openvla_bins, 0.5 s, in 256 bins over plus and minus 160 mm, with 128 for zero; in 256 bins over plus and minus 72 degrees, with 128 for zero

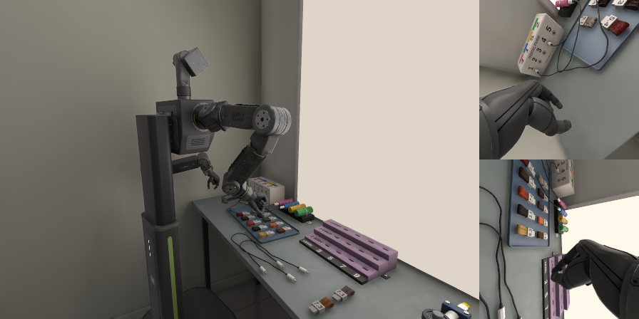R 98 226 985, 52 85 -11, 49 -18 85, 0, tips 12 33 104, 15 42 105, 6 37 58, -8 34 51, -18 34 46. L -169 173 1483, -28 89 36, -89 -10 -44, 14, tips 13 -20 105, 13 -58 105, 6 -37 63, -9 -34 55, -18 -33 49. Base. Camera 574, -2 -98 -19

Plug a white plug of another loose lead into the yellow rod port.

186 169 74 128 147 131 57 127 113 129 126 145 129 128 128 132 128 128 130 128 127 130 128 128 128 128 128 128 44 128 128 128 128 128 128 128 128 128 128 128 128 128 128 128 128 128 128
